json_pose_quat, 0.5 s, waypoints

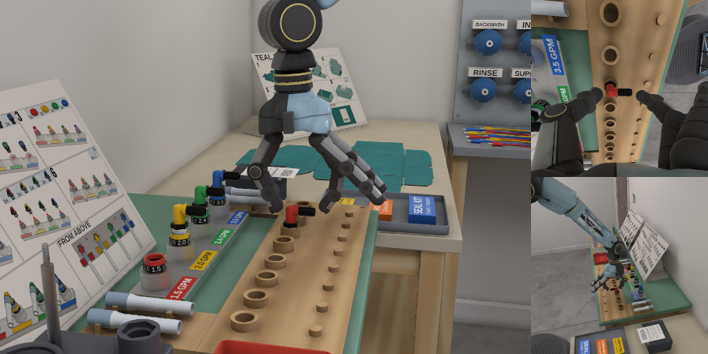R 648 -241 64, -7 3 -100, -93 36 8, 58, tips 0 -41 176, 30 125 157, 0 40 178, -30 124 157. Camera 844 692 375, -14 -95 -28, -99 15 0
{"arm": {"position": [0.648, -0.241, 0.064], "rotation": [0.019, 0.564, -0.825, -0.033], "gripper": 0.058, "thumb": [0.000, -0.041, 0.176], "index": [0.030, 0.125, 0.157], "middle": [0.000, 0.040, 0.178], "ring": [-0.030, 0.124, 0.157]}}

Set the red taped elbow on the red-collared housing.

{"arm": {"position": [0.647, -0.241, 0.056], "rotation": [0.018, 0.564, -0.825, -0.032], "gripper": 0.053, "thumb": [0.000, -0.038, 0.176], "index": [0.030, 0.126, 0.157], "middle": [0.000, 0.036, 0.178], "ring": [-0.030, 0.124, 0.158]}}
